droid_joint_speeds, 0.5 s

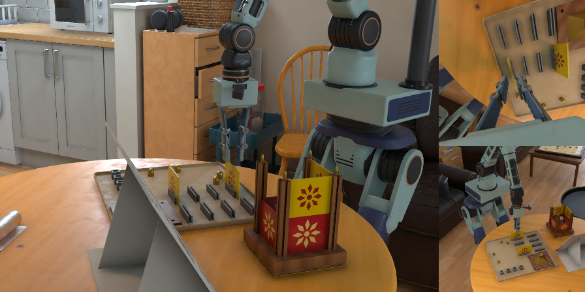R joints 1 29 -7 125 8 26 -81, 417 -44 113, 0 0 -100, 93 -38 0, 22. Torso joints 381. Base. Camera 1332 952 535, -63 -72 -29, -76 65 2

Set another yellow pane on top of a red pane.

[0.04, 0.16, 0.05, -0.01, 0.02, -0.15, -0.02, 0.84, 0.000, 0.000, 0.000, 0.000]
